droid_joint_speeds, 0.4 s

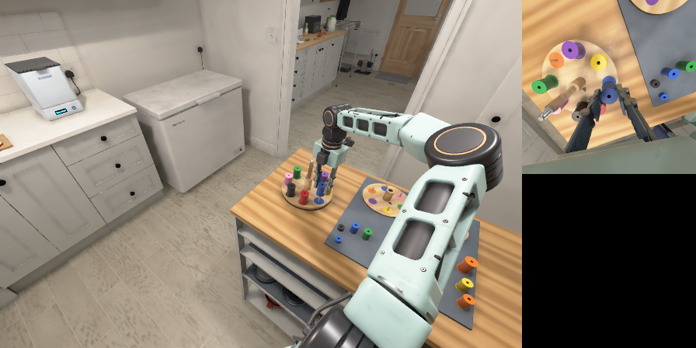R joints -118 -64 -114 81 -60 73 70, 552 -260 988, 0 -1 -100, -88 -47 1, 32. Torso joints 437. Base. Camera 2 114 1582, 73 -18 -65, -24 -97 0

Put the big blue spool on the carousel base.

[-0.02, -0.10, -0.08, 0.02, -0.08, -0.11, 0.03, 0.81, 0.000, 0.000, 0.000, 0.000]
